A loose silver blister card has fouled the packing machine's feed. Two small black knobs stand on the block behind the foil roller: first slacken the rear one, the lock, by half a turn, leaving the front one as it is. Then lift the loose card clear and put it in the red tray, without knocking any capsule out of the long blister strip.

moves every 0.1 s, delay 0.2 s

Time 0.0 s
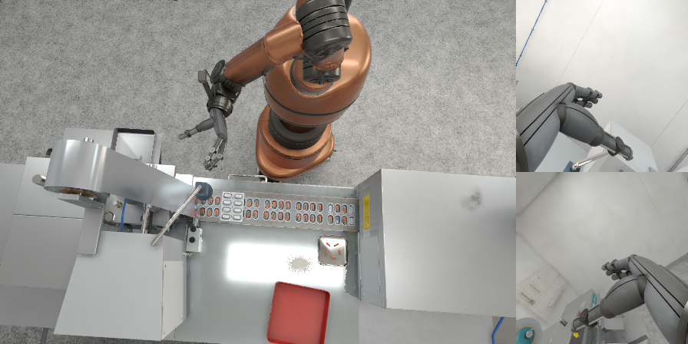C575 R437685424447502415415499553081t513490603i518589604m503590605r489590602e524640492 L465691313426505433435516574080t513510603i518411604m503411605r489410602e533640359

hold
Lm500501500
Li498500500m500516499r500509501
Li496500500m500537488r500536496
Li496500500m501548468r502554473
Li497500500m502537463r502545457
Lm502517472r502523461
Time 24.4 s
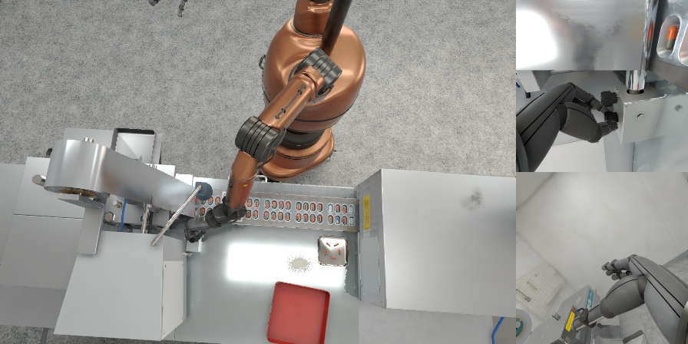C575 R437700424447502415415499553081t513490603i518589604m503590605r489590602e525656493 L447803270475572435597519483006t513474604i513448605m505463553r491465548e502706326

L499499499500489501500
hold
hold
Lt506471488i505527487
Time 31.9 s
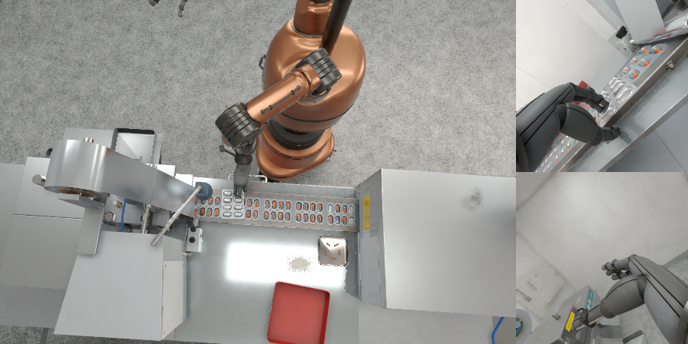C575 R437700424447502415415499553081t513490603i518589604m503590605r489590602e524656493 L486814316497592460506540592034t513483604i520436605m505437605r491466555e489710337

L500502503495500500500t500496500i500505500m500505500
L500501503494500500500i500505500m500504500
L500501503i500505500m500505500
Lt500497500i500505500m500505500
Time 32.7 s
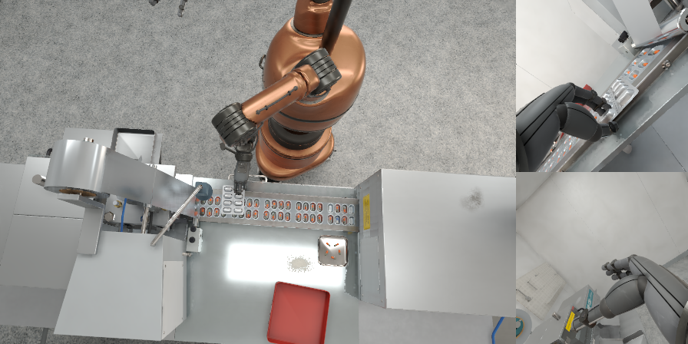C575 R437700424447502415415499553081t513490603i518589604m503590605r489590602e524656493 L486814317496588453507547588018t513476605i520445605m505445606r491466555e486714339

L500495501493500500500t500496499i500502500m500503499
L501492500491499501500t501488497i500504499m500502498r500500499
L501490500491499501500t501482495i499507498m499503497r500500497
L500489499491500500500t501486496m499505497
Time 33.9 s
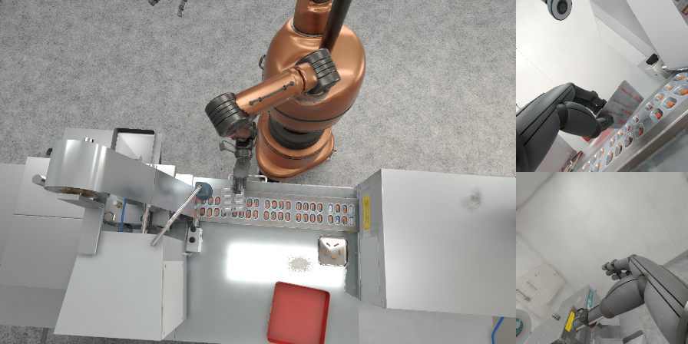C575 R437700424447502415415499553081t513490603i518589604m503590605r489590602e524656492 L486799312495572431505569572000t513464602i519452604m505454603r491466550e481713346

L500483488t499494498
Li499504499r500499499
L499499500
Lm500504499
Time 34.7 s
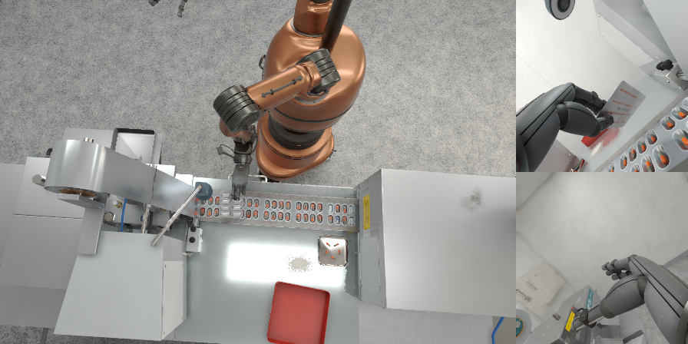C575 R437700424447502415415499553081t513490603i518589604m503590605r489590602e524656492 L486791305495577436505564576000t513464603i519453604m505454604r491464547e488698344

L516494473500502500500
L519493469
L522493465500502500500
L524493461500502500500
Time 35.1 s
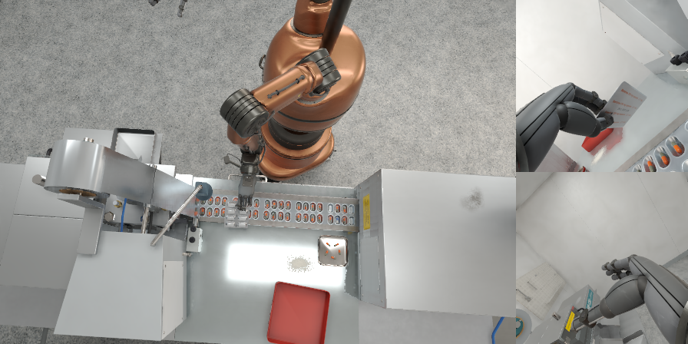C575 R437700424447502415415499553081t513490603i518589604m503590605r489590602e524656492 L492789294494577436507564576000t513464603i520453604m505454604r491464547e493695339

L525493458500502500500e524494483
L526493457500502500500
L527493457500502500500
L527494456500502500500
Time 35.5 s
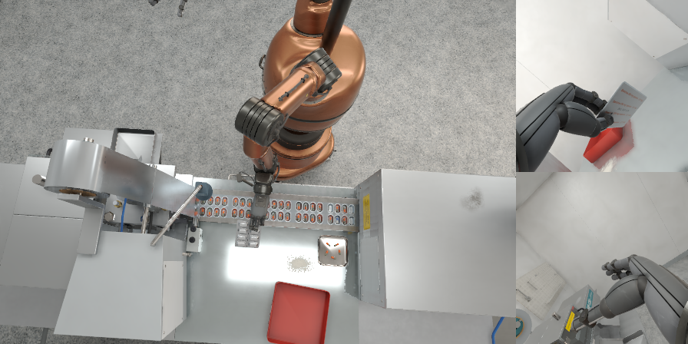C575 R437700424447502415415499553081t513490603i518589604m503590605r489590602e524655493 L502786276492577437509564576000t513464603i520453604m505454604r491464547e502692332

L526496456500503500500
L527497456
L527498456500502500500
L527499456499503500500
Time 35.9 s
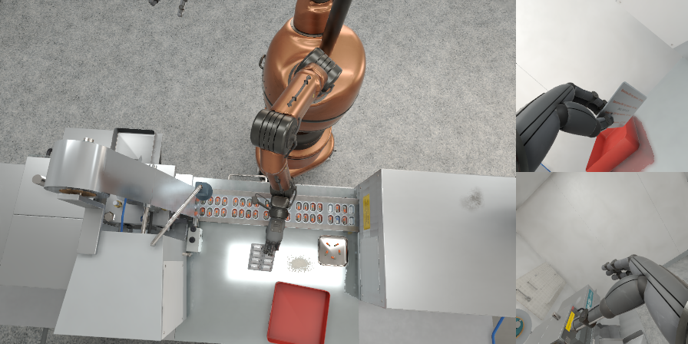C575 R437700424447502415415499553081t513490603i518589604m503590605r489590602e524655492 L514784257490577437512564576000t513464603i520453604m505454604r491464547e511693326

L527500456
L527502456500502500500
L526503456500502500500
L526504456500502500500
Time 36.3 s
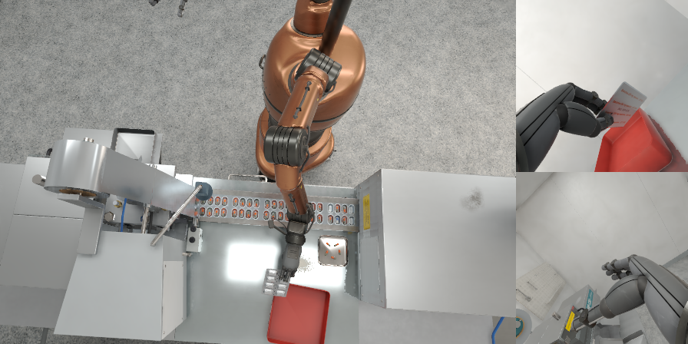C575 R437700424447502415415499553081t513490603i518589604m503590605r489590602e524655492 L525785237488577437514564575000t513464603i520453604m505454604r491464547e519699319

L524504457500502500500
L522506459500502500500
L518509461
L510516470501501500500
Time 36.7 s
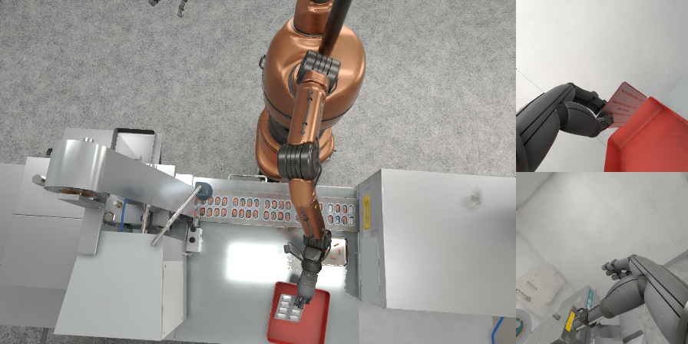C575 R437700424447502415415499553081t513490603i518589604m503590605r489590602e524655493 L536787217486577438517563575000t513464603i520453604m505454604r491464547e528710312

L501523479502500500500
L497525488502500500500
L498523495501500500500
L500519499501500500500
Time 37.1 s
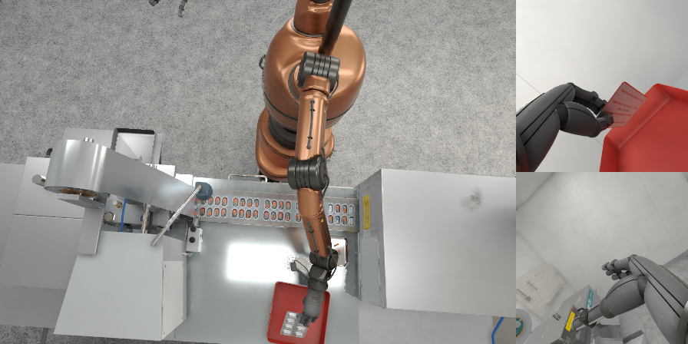C575 R437700424447502415415499553081t513490603i518589604m503590605r489590602e524655493 L540795205485579440518561577000t513464603i520453604m505454604r491464547e536726308

L500514500501500500500
L499507500
hold
hold
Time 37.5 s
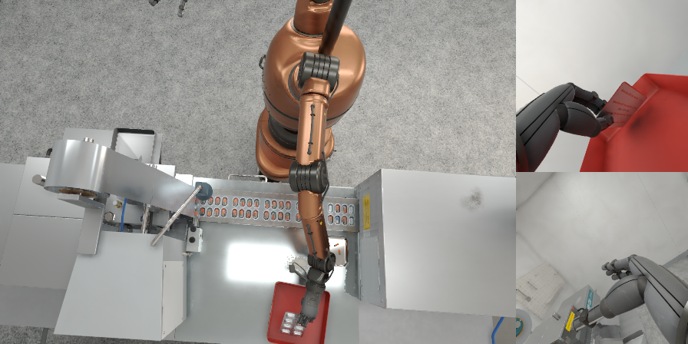C575 R437700424447502415415499553081t513490603i518589604m503590605r489590602e524655492 L540803204485580442519560578000t513464603i520453604m505454604r491464547e538734308

Lt499493498i499504498
hold
hold
L501504504504500499500t500497499i500502500m500502500
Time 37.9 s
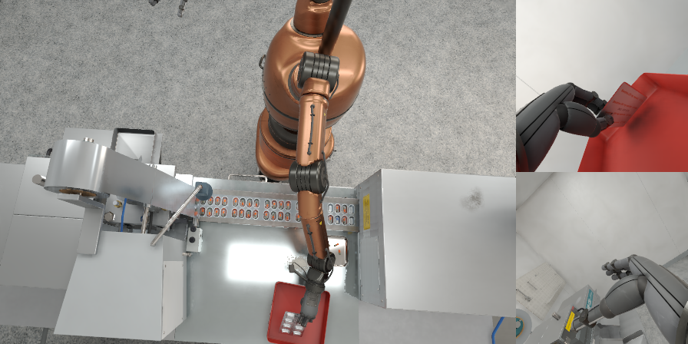C575 R437700424447502415415499553081t513490603i518589604m503590605r489590602e524655492 L539803204485580442519560578000t512465603i519454604m505454604r491464547e538735308

L502509508508500498500t501500499i500500501m500501500
L502512509510500497500m500500499
L502512508510500497500t500499499m500500499
L501507505506500499500
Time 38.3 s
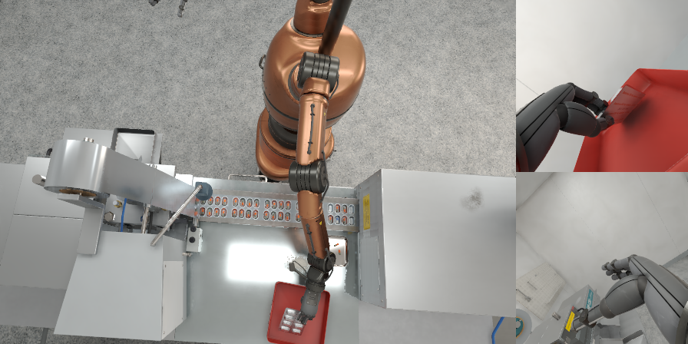C575 R437700424447502415415499553081t513490603i518589604m503590605r489590602e524655492 L540806207487584448520553582000t513466603i519454604m505454605r491464547e538734308

Li500500499
Lt500496499
L501501500501500499500m500503499
Lt500501501i501497501m500500501r500502508
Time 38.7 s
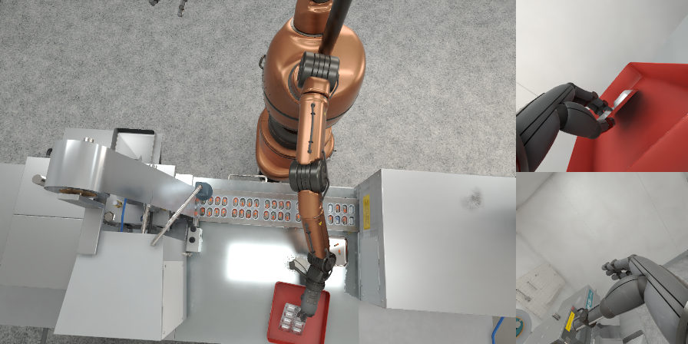C575 R437700424447502415415499553081t513490603i518589604m503590605r489590602e524655492 L540809209489588454520547586003t513468603i519453604m506452605r491464547e538732308

Lt501497500i500499501m499502500
L499501500501500500500t501496499i500501500r500501504
L500506502505500499500t500498499m500501499r500499496
L501510504509500498500t500500499i500500499m501500499r500499495
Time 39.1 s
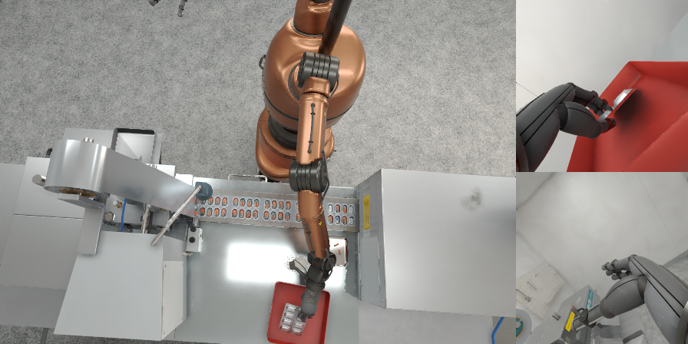C575 R437700424447502415415499553081t513490603i518589604m503590605r489590602e524655492 L541809209489588455521547586006t513469604i520451605m505451605r491466554e538732308

L501512505511500498500t500500499i500499499m501499499r500499495
L501512505512500498500t500499499
L501510504511500498500
L501507504509500498500t500494499
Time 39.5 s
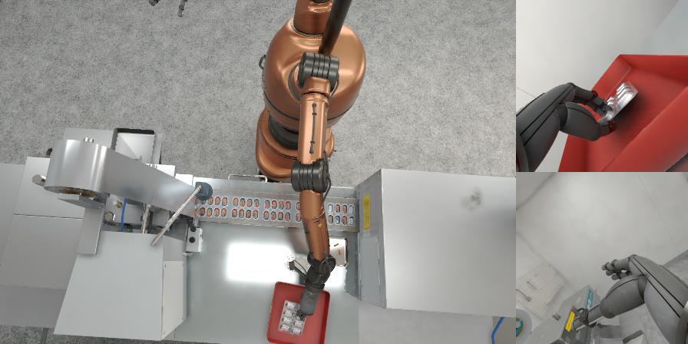C575 R437700424447502415415499553081t513490603i518589604m503590605r489590602e524655492 L541813211492594466522535591014t512475605i520450604m506447605r491465548e539733308

L502503503506500498500t500495499i500497501m499500500r500502508
L501501501t501491498i499500500m499502499r500502507
Lt501487497i499503500m499505499r500501504
Lt502484496i499506499m499507498r500499498
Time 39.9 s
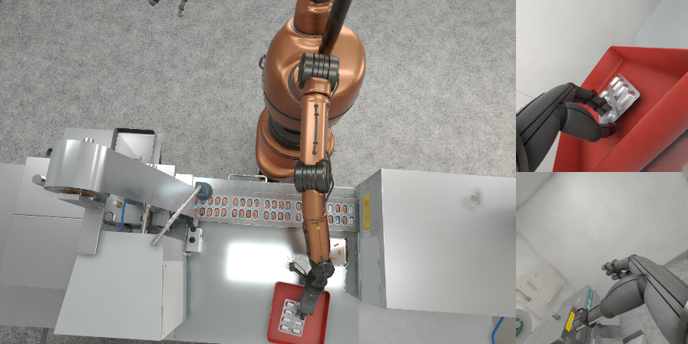C575 R437700424447502415415499553081t513490603i518589604m503590605r489590602e524655492 L541816212494597476523524594018t512477605i520447605m506446605r491465549e541733308

L500500501t501488497i499505499m499506499r500500498
L500500503t500496499i500501499m500502499r500501500
L501499505t500502500i500498500m500498500r500501502
L501493504t500504500i500496500m501496500
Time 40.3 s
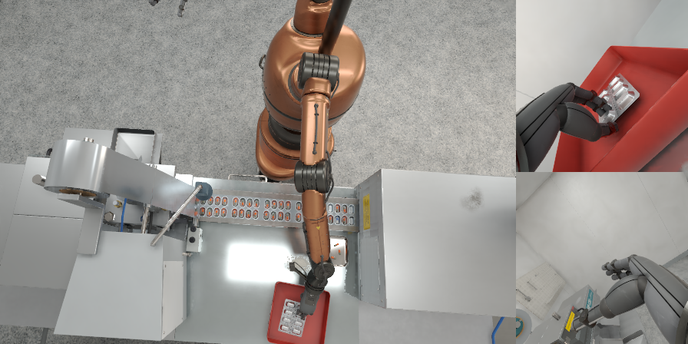C575 R437700424447502415415499553081t513490603i518589604m503590605r489590602e524655492 L542816212494597477523524594017t512476605i519447605m505446605r491466552e541733308

L500486502t500506500i500494500m500494500
L500476503498500501500t500509499i500492500m500492500r500500501
L501466506496500501500t501506499m500495500r500499502
L502460514492500502500
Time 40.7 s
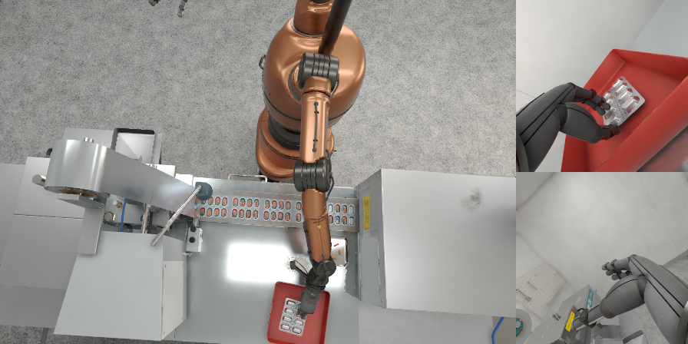C575 R437700424447502415415499553081t513490603i518589604m503590605r489590602e524655492 L542811214494597476523524594027t512481605i520442605m506441605r491467553e540729308

L504457523487500503500t501500500
L507459531485500504500
L509465534486500503500
L507480522491500502500
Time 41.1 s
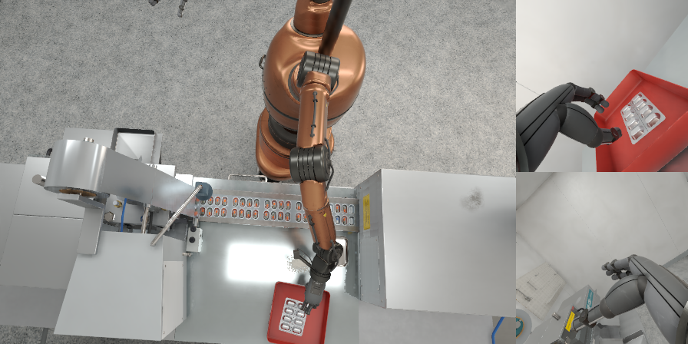C575 R437700424447502415415499553081t513490603i518589604m503590605r489590602e524655492 L543793221490592462521540589035t513485604i520437605m506437605r491466555e536710311

L503494508
hold
hold
hold
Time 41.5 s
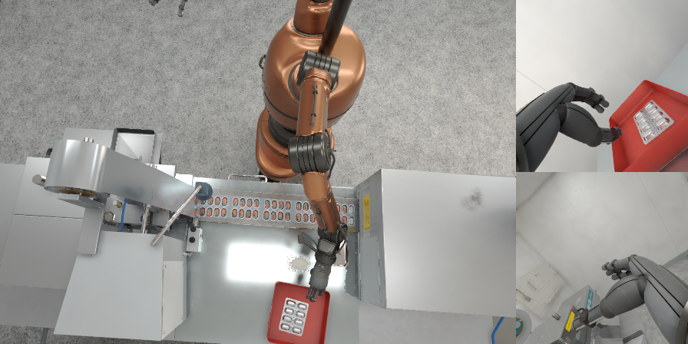C575 R437700424447502415415499553081t513490603i518589604m503590605r489590602e524655493 L546786228488587451520550584035t513485604i520437605m506437605r491466555e534700314

hold
L500500500
hold
hold
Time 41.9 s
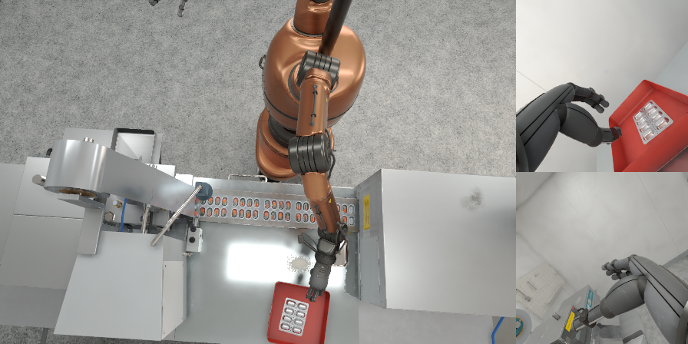C575 R437700424447502415415499553081t513490603i518589604m503590605r489590602e524655492 L545786228488587452520550584035t513485604i520437605m506437605r491466555e534700314

hold
hold
hold
hold
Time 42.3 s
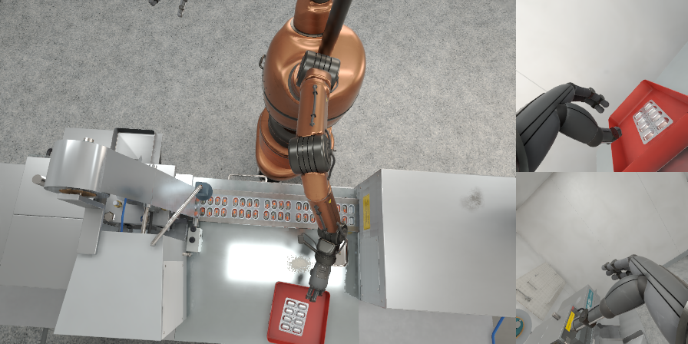C575 R437700424447502415415499553081t513490603i518589604m503590605r489590602e524655492 L545786228488587452520550585035t513485604i520437605m506437605r491466555e534701314

hold
hold
hold
hold
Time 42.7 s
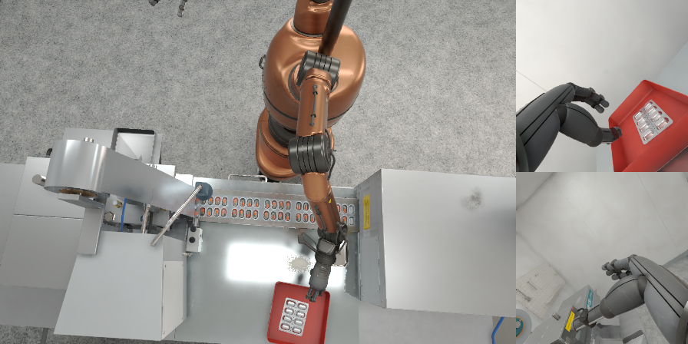C575 R437700424447502415415499553081t513490603i518589604m503590605r489590602e524655492 L545786228488587452520550585035t513485604i520437605m506437605r491466555e534701314

done
